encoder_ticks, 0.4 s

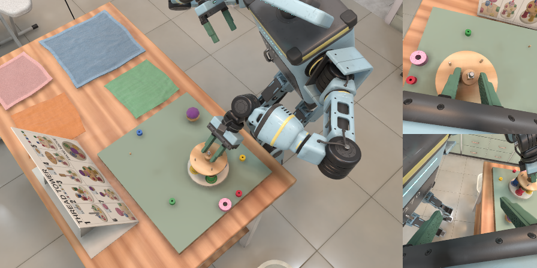R joints 101 32 -33 123 -61 89 -30, 326 -61 274, -21 74 -64, 83 48 28, 110. L joints 131 58 -96 123 -121 83 81, 549 283 129, 65 16 -75, 23 -97 0, 34. Torso joints 416. Base. Camera 816 772 1202, -22 -46 -86, -90 43 0
3195,2409,1678,3442,1352,3059,1705,110,3536,2703,953,3448,673,2996,2964,34,416,0,0,2048

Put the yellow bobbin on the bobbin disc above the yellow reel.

3200,2408,1678,3441,1353,3059,1708,110,3602,2777,966,3484,805,2957,2790,34,414,0,0,2048
